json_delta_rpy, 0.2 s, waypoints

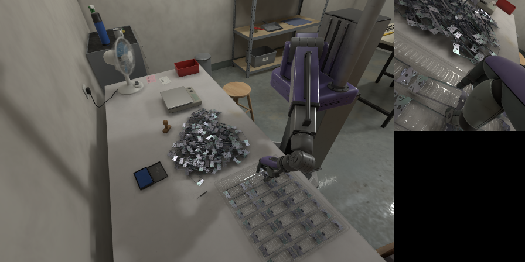R 403 369 32, 18 3 -98, 19 -98 0, 16, tips 15 24 122, 15 76 123, 6 33 78, -8 30 70, -18 31 63. Base. Camera 753 825 819, -12 -73 -68, -97 24 -9

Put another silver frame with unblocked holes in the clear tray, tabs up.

{"arm": {"position": {"x": 0.1, "y": -0.2, "z": 6.3}, "grip": 0.23, "thumb": {"thumb_x": 0.0, "thumb_y": -5.0, "thumb_z": 0.0}, "index": {"index_x": 0.0, "index_y": 5.0, "index_z": 0.0}, "middle": {"middle_x": -0.1, "middle_y": 0.0, "middle_z": 0.1}, "ring": {"ring_x": 0.0, "ring_y": 0.0, "ring_z": 1.0}, "little": {"little_x": 0.0, "little_y": 0.0, "little_z": 1.0}}}
